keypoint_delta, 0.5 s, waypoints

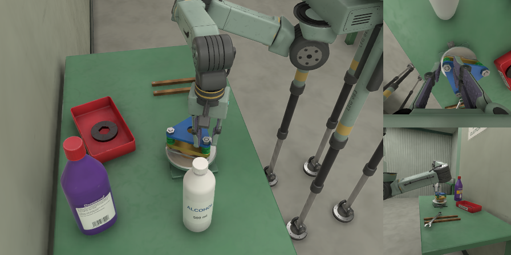R 48 672 595, 0 100 0, -98 0 18, 27. Base. Camera 816, 1 73 68, 100 -2 0

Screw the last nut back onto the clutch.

R505501501483499546517499455
